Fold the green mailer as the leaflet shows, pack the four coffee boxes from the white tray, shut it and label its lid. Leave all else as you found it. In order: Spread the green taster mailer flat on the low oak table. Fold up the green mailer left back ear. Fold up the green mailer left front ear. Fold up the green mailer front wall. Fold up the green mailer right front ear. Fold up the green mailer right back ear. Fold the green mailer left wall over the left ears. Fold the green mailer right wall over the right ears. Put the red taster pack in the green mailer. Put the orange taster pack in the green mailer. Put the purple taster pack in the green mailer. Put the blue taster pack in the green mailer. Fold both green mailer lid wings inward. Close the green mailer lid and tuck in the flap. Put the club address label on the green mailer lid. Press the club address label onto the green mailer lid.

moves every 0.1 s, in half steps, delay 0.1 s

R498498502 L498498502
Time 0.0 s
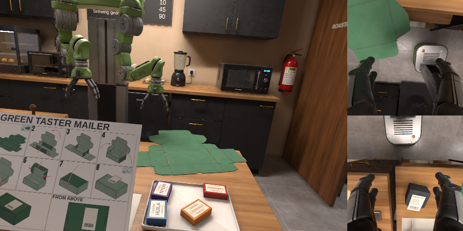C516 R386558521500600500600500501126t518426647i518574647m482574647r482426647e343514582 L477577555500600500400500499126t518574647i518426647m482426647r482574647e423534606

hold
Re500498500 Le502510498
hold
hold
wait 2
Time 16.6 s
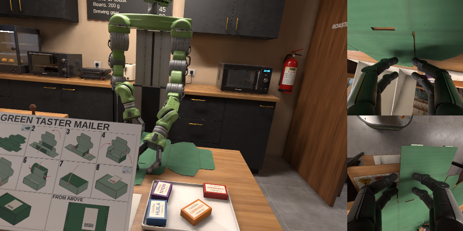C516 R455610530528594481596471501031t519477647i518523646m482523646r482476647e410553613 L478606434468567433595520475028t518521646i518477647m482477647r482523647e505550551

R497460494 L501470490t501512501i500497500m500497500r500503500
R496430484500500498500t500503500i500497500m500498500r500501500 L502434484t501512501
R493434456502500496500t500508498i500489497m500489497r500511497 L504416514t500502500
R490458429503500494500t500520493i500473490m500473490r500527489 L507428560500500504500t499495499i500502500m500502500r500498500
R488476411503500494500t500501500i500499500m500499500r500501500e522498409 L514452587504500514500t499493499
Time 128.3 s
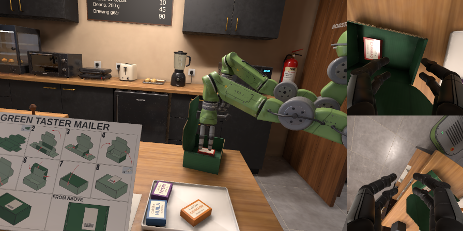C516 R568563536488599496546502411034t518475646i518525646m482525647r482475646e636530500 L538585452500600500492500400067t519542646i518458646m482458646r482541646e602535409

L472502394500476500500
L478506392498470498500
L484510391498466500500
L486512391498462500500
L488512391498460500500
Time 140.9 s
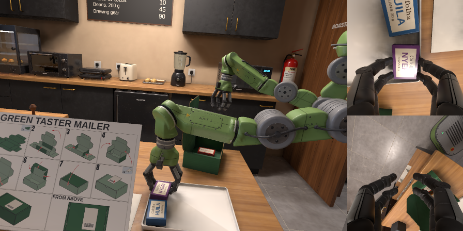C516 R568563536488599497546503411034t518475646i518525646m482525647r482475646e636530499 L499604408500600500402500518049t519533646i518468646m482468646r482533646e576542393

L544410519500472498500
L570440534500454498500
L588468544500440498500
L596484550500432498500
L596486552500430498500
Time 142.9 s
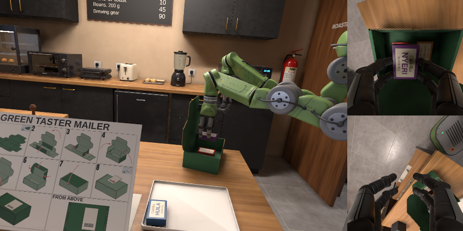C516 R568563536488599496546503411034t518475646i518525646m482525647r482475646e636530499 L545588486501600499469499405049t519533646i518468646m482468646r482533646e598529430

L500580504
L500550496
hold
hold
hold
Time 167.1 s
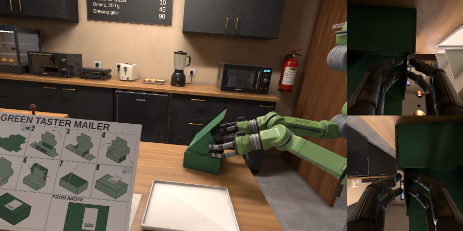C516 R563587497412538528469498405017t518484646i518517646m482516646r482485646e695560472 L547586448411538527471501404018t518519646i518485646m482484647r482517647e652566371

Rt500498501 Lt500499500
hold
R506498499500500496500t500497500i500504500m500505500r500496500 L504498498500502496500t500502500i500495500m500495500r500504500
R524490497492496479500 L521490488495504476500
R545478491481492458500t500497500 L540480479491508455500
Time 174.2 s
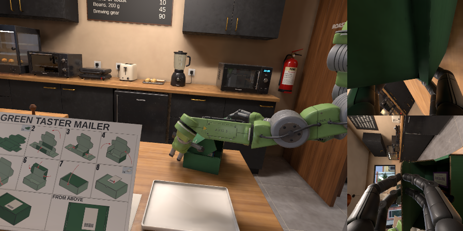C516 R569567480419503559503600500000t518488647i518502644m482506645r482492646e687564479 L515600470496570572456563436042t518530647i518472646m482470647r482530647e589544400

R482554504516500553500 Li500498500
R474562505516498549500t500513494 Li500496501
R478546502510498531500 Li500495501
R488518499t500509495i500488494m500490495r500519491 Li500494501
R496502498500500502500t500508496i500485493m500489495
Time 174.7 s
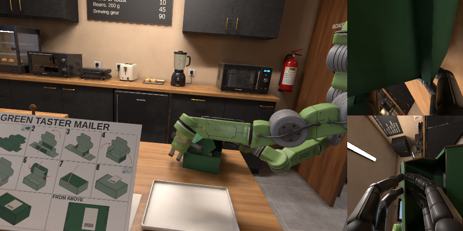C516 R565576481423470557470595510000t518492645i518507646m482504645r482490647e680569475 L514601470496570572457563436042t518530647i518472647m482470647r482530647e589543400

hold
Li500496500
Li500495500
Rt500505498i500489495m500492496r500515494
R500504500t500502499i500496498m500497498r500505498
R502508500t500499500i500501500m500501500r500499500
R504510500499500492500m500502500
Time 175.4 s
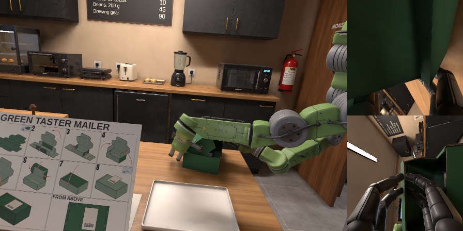C516 R565576481423470557470595509000t518491645i518507646m482505645r482489647e680569475 L515601470496570572457563436043t518530647i518471646m482470647r482530647e589543400

R502512500496500486500t500499499i500502500m500502500r500499499 Li500495501
R502512500496496480500t500499499i500503500m500503500r500500499
R502512500496492478500t500495499i500508500m500508500r500497499
R504510502494490479500t500490501i500511501m500512501r500495499
R502508502494492479500t500489501m500511502r500496499
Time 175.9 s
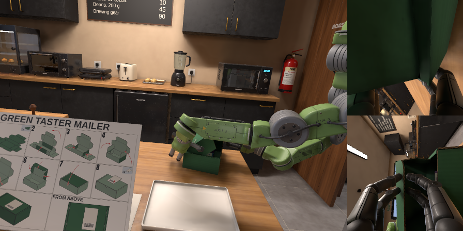C516 R566579480417484554485599505014t518484645i518514646m482512645r482479647e685568477 L515601470496570572456563436045t518530647i518469647m482470647r482530647e589544400

R502506502496492480500t500490501 Li500497500
R504504500496492480500t500496501i500503500m500504501r500503499
R504504500494490481500t500502500 Li500498500
R504506500494490479500t500505500r500508498
R504508502494490479500r500509498
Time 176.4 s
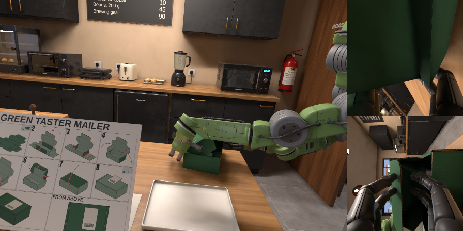C516 R567581480412502548502600499026t518478646i518520646m482520647r482473647e692565480 L515601470496570572456563436045t518530647i518469647m482470647r482530647e589544400

R502508502492490479500r500510498 Li500498500
R504506500491490477500t500502499i500495499m500494498r500507498 Li500498500
R504506500491490475500t500504498i500491497m500490497r500510497
R504506500491490477500r500509498 Li500499500
R504506500491490477500m500495498
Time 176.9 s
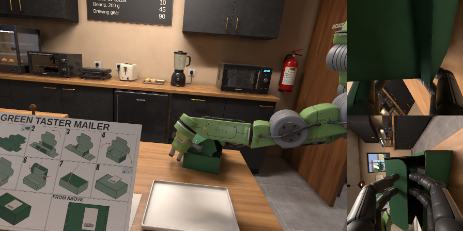C516 R568583480410522538521597493014t518483645i518513644m482513645r482477645e697561480 L515601470496570572456563436045t518530647i518469647m482470647r482530647e589544400

R504506500489490477500t500497502i500507502m500508502r500503501
R504506500489492475500i500509503m500509502r500504501
R504508500489492475500m500509502r500505501
R504508500491492477500i500503501m500503501r500505501
R502506500494494485500m500499500
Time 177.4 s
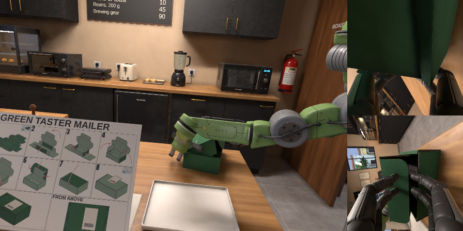C516 R569585480414542528540591487024t518480647i518520647m482522647r482479647e698556478 L515601470496570572456563436044t518530647i518470646m482470647r482530647e589544400

Rr500504500
hold
Rr500502500
R504502500t500497500i500502500m500502500r500499500
R529498491t500492500i500508500m500508500r500491500
R553486484t500487500i500513500m500513500r500483500
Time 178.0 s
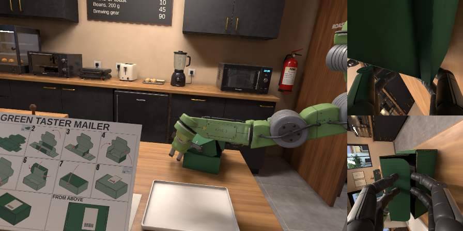C516 R569585480415545527543589486025t518480647i518521647m482520647r482481647e699555478 L515601470496570572456563436044t518530647i518470646m482470647r482530647e589544400

R553450484t500487500i500514500m500514500r500481500 Li500499501
R535412488500502496500r500483499 Li500500501
R507400489491504475500r500493499
R484406484484502451500r500501500 Li500501500
R466420480479498438500 Li500502500
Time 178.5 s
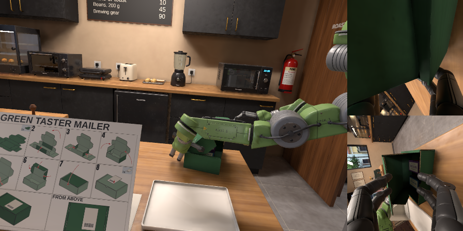C516 R578568476421556526553583482055t518464647i518536647m482536647r482460646e697548479 L515601470496570571456563436046t518530647i518468647m482470647r482530647e589544400

R454434483478498432500r500504500
R447454494481498436500 Li500502499
R446474502483498441500
R445490508484500447500 Li500502499
R445494510484500451500
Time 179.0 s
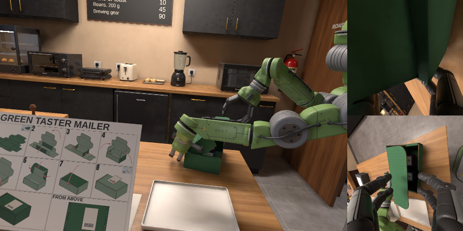C516 R567558473458590513586544473056t518464647i518536647m482536647r482464646e663536472 L515601470496570571456563436045t518530647i518470647m482470647r482530647e590544400

R447498508484500451500e356448508 Le498496500
R451498508485500455500
R464496506491500471500 Li500501500
hold
hold
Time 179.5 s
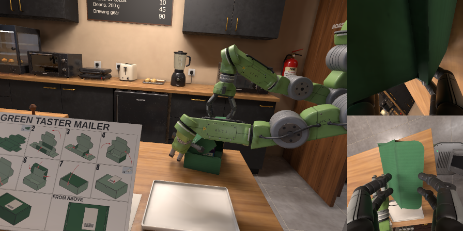C516 R555558475497600502595503469056t518464647i518536647m482536647r482464646e631520474 L515601470496570571456563436044t518530647i518470646m482470647r482530647e590544400

hold
hold
hold
R498500500
R498500498 Li500499500
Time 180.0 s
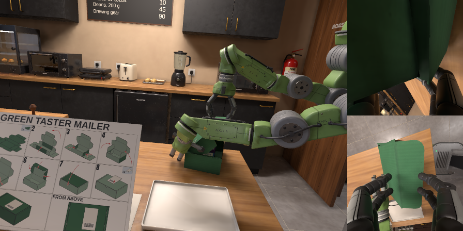C516 R555558475497600501595503469056t518464647i518536647m482536647r482464646e631520474 L515601470496570571456563436043t518530647i518471646m482470647r482530647e590544400

hold
hold
hold
R498512504500496500500 Le494482503
R496528504500494500500
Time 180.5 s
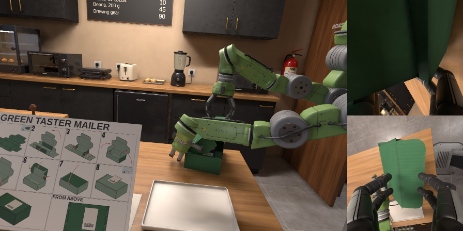C516 R555558475497600501595504470056t518464647i518536647m482536647r482464646e630520474 L515601470496570572456563436044t518530647i518470646m482470647r482530647e590543400

R508548501
R522560496500498502500
R522552496503498510500
R516536496504500520500
R512526499507500523500
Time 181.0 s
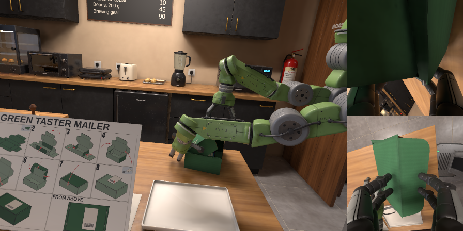C516 R557570475495600502596506473056t518464647i518536647m482537647r482464646e634529473 L515601470496570572456563436044t518530647i518470646m482470647r482530647e589542400

R508526499507500525500
R504530500509500527500i500499500m500499500
R500534500509500529500
R494530503507500523500m500498500
R489526505504500516500i500498500
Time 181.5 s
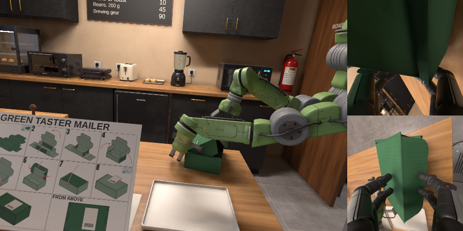C516 R557578475470595509591531474057t518464647i518537647m482537647r482464646e649545472 L515601470496570572456563436044t518530647i518470646m482470647r482530647e589542400

R487518506m500497500
R488514503500500502500
R492510503i500497500m500497499
R496508500500500504500m500496499
R502512500503500508500 Li500499501
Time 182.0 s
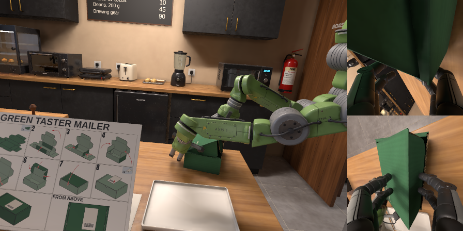C516 R555582475467594510590535474057t518464647i518537647m482537646r482464646e650547472 L515601470496570572456563436044t518530647i518470646m482470647r482530647e589542400

R506516497503500512500m500497500
R508518497504500514500
R508516499503500512500m500498501
R508514499503500510500
R506512499
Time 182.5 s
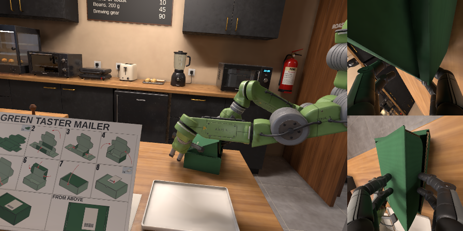C516 R556585475459590512587543475056t518464647i518536647m482535646r482464646e656550472 L515601470496570572456563436045t518530647i518470647m482470647r482530647e589542400

R506512499500500504500
R506510499500502500500 Li500500499
R506504499497502488500
R506498499493500475500m500499500
R504496500490500465500t500503500
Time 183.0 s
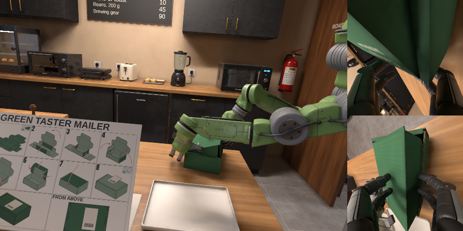C516 R557587475461591511588541475057t518462647i518535647m482536647r482462646e655550472 L515601470496570572456563436044t518530647i518470646m482470647r482530647e589542400

R506500499490500463500i500501500r500503501
R508506497490500469500m500501500
R514514496493500477500 Li500501500
R514520496494500483500t500503499r500504500
R512524499497500488500r500506499
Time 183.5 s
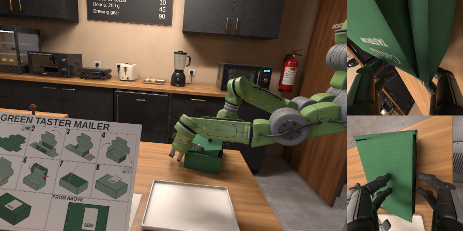C516 R560588474486599504595515473055t518464647i518536647m482535647r482461647e644543473 L515601470496570571456563436045t518530647i518469646m482470647r482530647e589542400

R508524499499500492500t500500499
R506520499t500498500r500507499
R504516500
R504506500
R504470500
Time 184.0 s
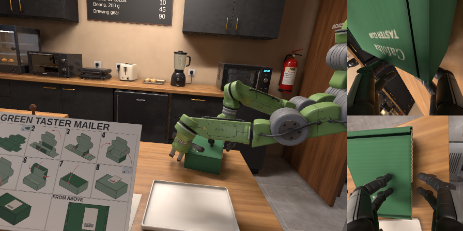C516 R561593474490599503596511472055t518464646i518536647m482535647r482464646e643543473 L515601470496570571456563436044t518530647i518470646m482470647r482530647e589542400

R502438500
R500442500r500499500 Li500500501
Rr500497500
R502496500
Li500501500
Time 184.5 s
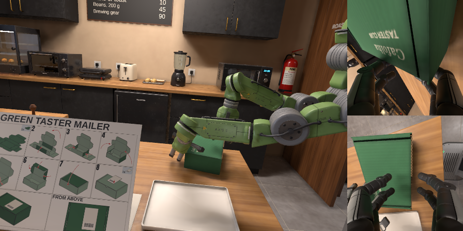C516 R561584474490599503596510472056t518464646i518536647m482536647r482466646e642540473 L515601470496570572456563436045t518530647i518469647m482470647r482530647e589542400

R503496506498504500500t500502500i500497500m500497500r500503500 L500494498
R511484529494522501500t500505500i500495500m500495500r500505500 L482464486500496500500
R518474556488542501500i500495500m500495500 L467430472500492500500
R524472574484556500500t500504500i500495500m500495500r500504500 L471410457
R527478579482562500500t500504500i500495500m500495500r500504500 L488408445
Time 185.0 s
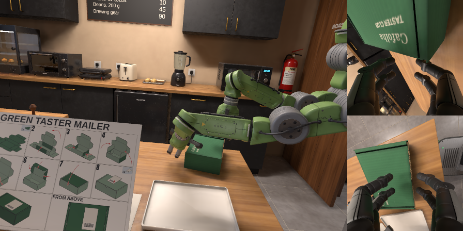C516 R563581481490600499588508453047t518468646i518532647m482531647r482469646e645537477 L510592466494570571458563435044t518530647i518470647m482470647r482530647e588539397

R527482583484564500500t500504500i500495500m500495500r500504500 L497408440
R525484582484562500500t500504500i500495500m500495500r500504500 L499416436500496498500t500497500i500503500m500503500r500497500
R525484582484562498500t500504500i500495500m500495500r500504500 L491452417494482485500t500497499i500506499m500505499r500495499
R525484582484562498500t500504500i500495500m500495500r500504500 L482492395491466471500t500489497i500516495m500516496r500484496
R525484582484562500500t500504500i500495500m500495500r500504500e508492531 L480516379488454463500t500497500i500504499m500504499r500496499
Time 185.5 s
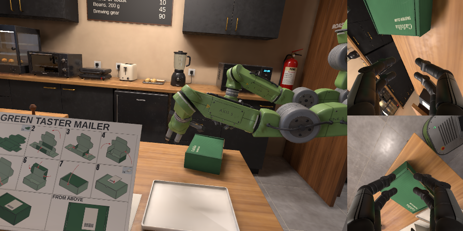C516 R569577500488599490553498415036t518474646i518525647m482525647r482474646e648534483 L508574450492571570465563431040t518528646i518472647m482472647r482528647e589536391

R527484581484562500500t500504500i500495500m500495500r500504500e504502532 L486520377488450463500t500491498i500512497m500512497r500488497
R527482581484562500500t500504501i500495500m500495500r500504501e506494532 L492518376488450463500t500504502i500493502m500493502r500507502e498494460
R527484581484562500500t500504501i500495500m500495500r500504501e506488532 L498516375490450465500i500493502e496502478
R527484581484562500500t500504500i500495500m500495500r500505500e504494534 L504514377490448465500
R527484575484558500500t500506500i500495500m500495500r500506500e502496532 L508514376488448465500e500496478
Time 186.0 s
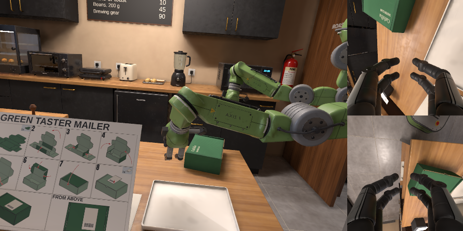C516 R576572524480597483494482402021t518480647i518518647m482517647r482480647e650531493 L505579415488581557524558422033t518525647i518476646m482476646r482524646e589534379

R518488548490538499500t500506500i500495500m500495500r500506500 L514514378488446465500
Rt500505500i500495500m500495500r500506500 L518512377490446467500
R502498500502502500500t500506500i500495500m500495500r500506500 L525510378490444469500
Rt500506500i500494500m500494500r500506500 L529510378490444469500
Rt500506500i500494500m500494500r500506500 L535510381490444469500
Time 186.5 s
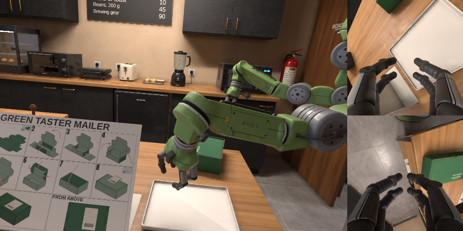C516 R578571532476596483472476407006t518489647i518511647m482510647r482488647e651530495 L509583382489589544573537443036t518526647i518474647m482474646r482526647e592532369

Rt500506500i500494500m500494500r500506500 L539506385488444469500
Rt500503499i500496498m500496498r500504498 L548506386488442469500
Rt500507497i500490496m500490496r500510496 L552504388489442471500
Rt500505498i500493497m500493497r500507497 L556504391489440471500
Rt500505498 L561502395489440471500
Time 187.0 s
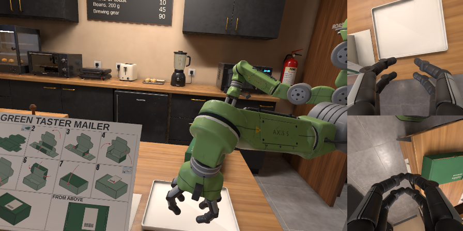C516 R578571532476596483472476407000t518494647i518506647m482506647r482493647e651531495 L519585355494594533598513482036t518526647i518474647m482474646r482526647e595529361

L565500396489440471500
L569498400489440473500
L577498401487438473500
Rt500504498 L584498402487436473500e523496471
Rm500494497 L588494406487436471500e523502471
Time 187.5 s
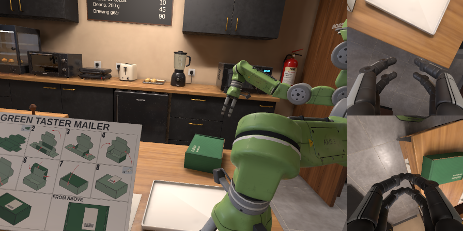C516 R578570532476596483472476407000t518494647i518506647m482505647r482493647e651531495 L538585325504598522590487542036t518526647i518474647m482474646r482526647e602524352

L587492414487438473500
Ri500494497m500495497 L566494438488454481500
Rt500503498r500506497 L542496463492472487500
Rm500495498e498498500 L521498486495488492500e501504494
Ri500495498r500505498
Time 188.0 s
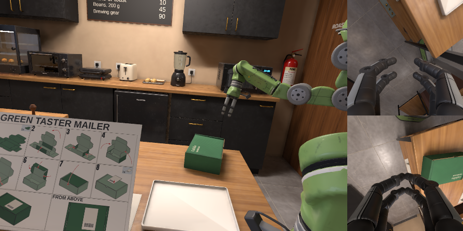C516 R578570532476596483472476407000t518494647i518506647m482506646r482494647e651531495 L555584307513598517562479576036t518526647i518474647m482474646r482526647e606523347

Rr500505498
hold
Rm500495498r500505498 L502498500
hold
Ri500496498
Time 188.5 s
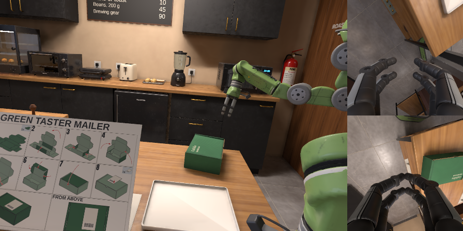C516 R578571532476596483472476407000t518494646i518506647m482506647r482493647e651531495 L555585307513598516562479576036t518526647i518474647m482474646r482526647e606524347

R504500502r500504498
hold
Rt500503499
Rm500496498
hold
R502494502e498494502 L502494502e500494500
R502480502t500502498e498482502 L502480502e500482500
R502464502i500496498e498468502 L502464502e500468500
R504454500e498458500 L502452502e500458500
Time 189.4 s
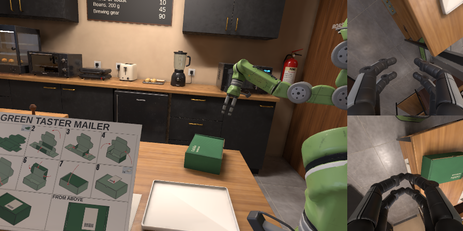C516 R578567532476596483472476407000t518493646i518506646m482506646r482493646e651527496 L555581307513598516562479576036t518526647i518474647m482474646r482526647e606520347

R504450500r500504498e498454500 L504448502e498454498
R502456500e498456500 L504454500e498456498
R502472502e498466500 L502472500e498468498
hold
L502498502
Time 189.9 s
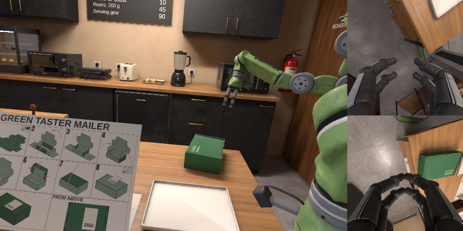C516 R578558532476596483472476407000t518493646i518506646m482506646r482493646e651518495 L555572307513598516562479576036t518526647i518474647m482474646r482526647e606511347

hold
L502496502
hold
B500499500
Rm500497498 B501495501
Rr500503498 B501489503
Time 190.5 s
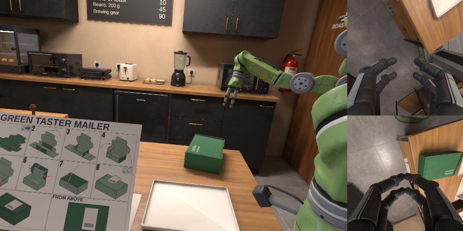C516 R578558532476596483472477407000t518493646i518506646m482506646r482493646e651518496 L555572307513598516562479576036t518526647i518474647m482474646r482526647e606511348

Ri500497499 B502483506
B503476508
B505469510
B505463511
B506458513
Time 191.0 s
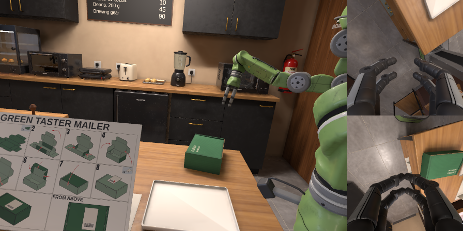C516 R578558539477596483474477406000t518493646i518506646m482506646r482493646e651518505 L560572314513598516560479577036t518526647i518474647m482474646r482526647e610511356

B506453515
B507447517
B508443518
B509439519
B510435520
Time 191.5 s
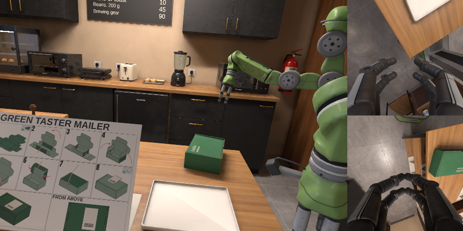C516 R576558561478596481480477405000t518493646i518506646m482506646r482493646e651518534 L572572335512598517555479581036t518526647i518474647m482474646r482526647e620511383

B510432521
B510430522
B510428522
B511426523
R502498502 B511426523
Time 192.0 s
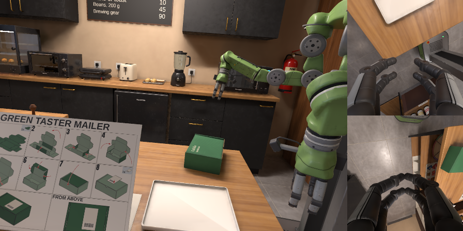C516 R571558589479596479488477404000t518493646i518506646m482506646r482493646e648518568 L585572364511598518548479585036t518526647i518474647m482474646r482526647e629511415

B511426523
B511425523
B511427523
B510429523
B510431522
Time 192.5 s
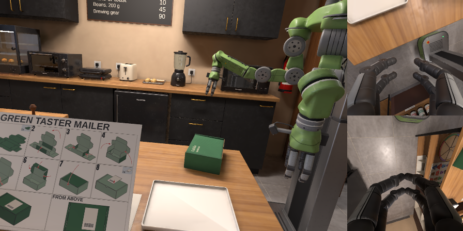C516 R564558618481596477496476403000t518493646i518506646m482506646r482493646e643518603 L597572395509598519541479589036t518526647i518474647m482474646r482526647e637511449

B510433521
B509437519
B508441518
B508445517
B508450516
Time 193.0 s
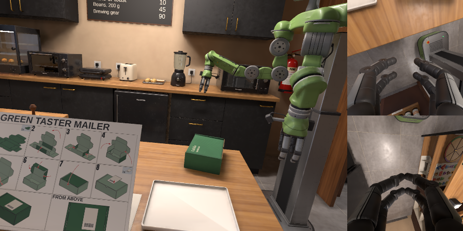C516 R556558642483596476503476403000t518493646i518506646m482506646r482493646e636518633 L605572422508598519535479592036t518526647i518474647m482474646r482526647e640511478

B506455514
Rr500504499 B505461512
B504466511
B504473509
B503479507
